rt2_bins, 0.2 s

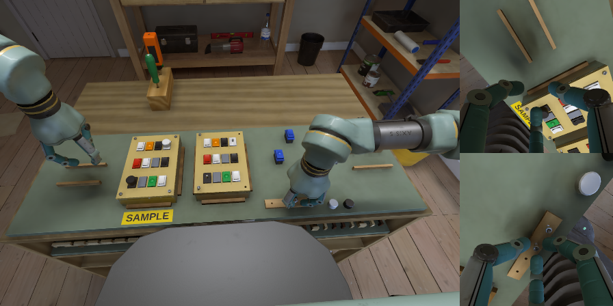R 345 -199 47, -1 0 -100, -100 0 1, 20, tips 0 -18 147, 15 9 147, -15 9 147. L 446 324 148, 0 0 -100, 100 -1 0, 37, tips 0 27 146, 23 -14 147, -23 -14 147. Base. Head -4 52. Camera 100 -5 578, 61 -4 -79, -7 -100 0

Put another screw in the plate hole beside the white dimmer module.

0 128 128 128 128 128 128 218 128 128 128 128 128 128 128 128 128 128 128 128 128 128 128 188 128 128 128 128 128 128 128 128 128 128 128 128 128 128
